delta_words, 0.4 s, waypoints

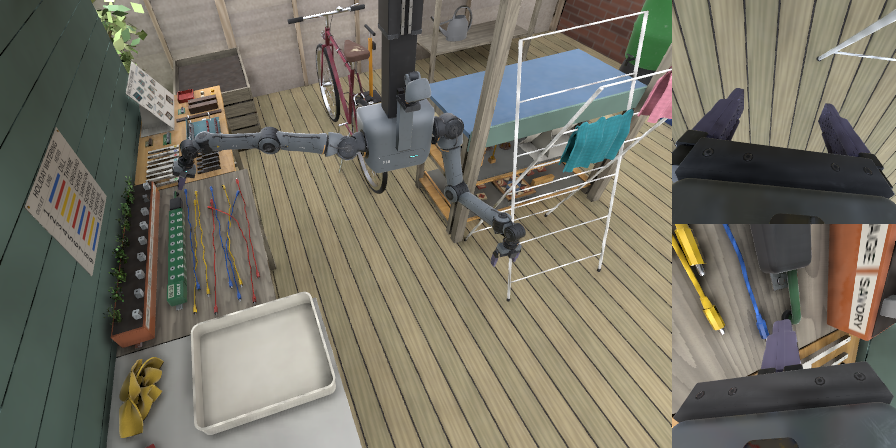R -832 1131 1336, -49 86 -16, -81 -51 -28, 0. L 680 1534 1105, 0 100 0, 98 0 22, 94. Base. Camera 1976, -6 74 67, 100 9 0

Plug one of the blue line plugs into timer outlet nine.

R left 8 down 25 near 2 tipnear 1 tipleft 1 L right 0 B500500500
